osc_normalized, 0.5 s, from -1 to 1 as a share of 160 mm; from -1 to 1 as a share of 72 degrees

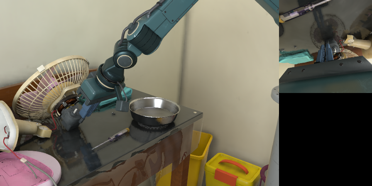R 602 16 56, 44 -37 -82, 69 72 5, 5. Camera 537 856 426, -8 -93 -35, -100 7 4

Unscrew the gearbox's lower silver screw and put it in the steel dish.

[0.000, 0.000, 0.000, -0.163, 0.140, 0.310, 1.00]
